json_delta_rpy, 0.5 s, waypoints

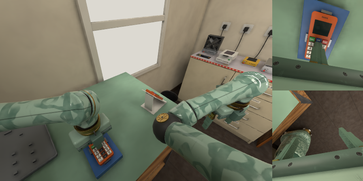R 401 -424 48, 0 0 -100, 2 -100 0, 110. L 413 77 52, 1 0 -100, 51 -86 0, 0. Base. Camera 202 -18 463, 76 -17 -63, -21 -98 0

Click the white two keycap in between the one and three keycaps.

{"right": {"position": {"x": 0.6, "y": 0.0, "z": -0.3}}, "left": {"position": {"x": -0.3, "y": 0.2, "z": -0.5}, "rotation": {"roll": 0.1, "pitch": 0.3, "yaw": 0.0}}, "base": {"forward": -0.1, "left": 0.1, "turn_left": 0.0}}
